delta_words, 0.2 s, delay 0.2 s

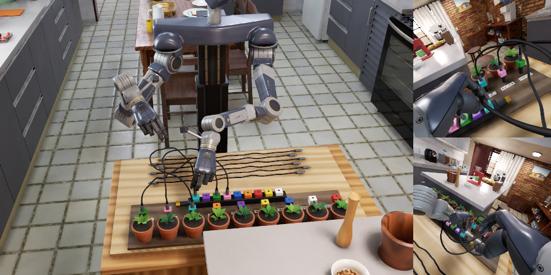R -175 845 1258, 41 91 -11, 33 -26 -91, 26, tips 15 27 124, 24 67 125, 6 68 125, -9 40 66, -22 39 59. L -59 1005 1161, -29 94 -17, -3 16 99, 0, tips 15 -38 126, 23 -48 125, 7 -56 126, -10 -42 60, -21 -40 55. Base. Camera 1125, -1 56 83, 100 2 0

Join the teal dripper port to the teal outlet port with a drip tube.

R right 0 open 1t500500500i499500500m500500500r500500500l500500500 L down 6 near 1 tipright 3t501488497i500500499m500505498r500500500l500500500
